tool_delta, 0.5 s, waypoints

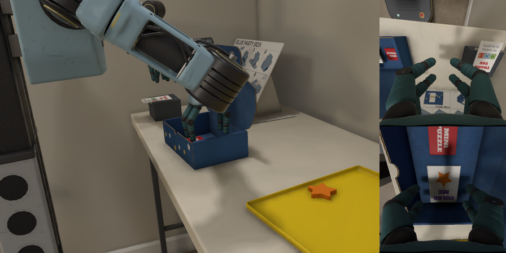R 20 317 950, 0 100 0, 93 0 37, 84, tips 19 -50 131, 19 50 131, -19 49 131, -19 -49 131. L -120 203 1247, 0 100 0, -36 0 93, 25, tips 19 21 131, 19 -21 131, -19 -21 131, -19 21 131. Base. Camera 389, -3 30 95, 100 9 0

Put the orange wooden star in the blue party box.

R381493440496499505501t500500500i500500500m500501500r500500500 L500500500500500500501t500500500i500500500m500500500r500500500 B500500500
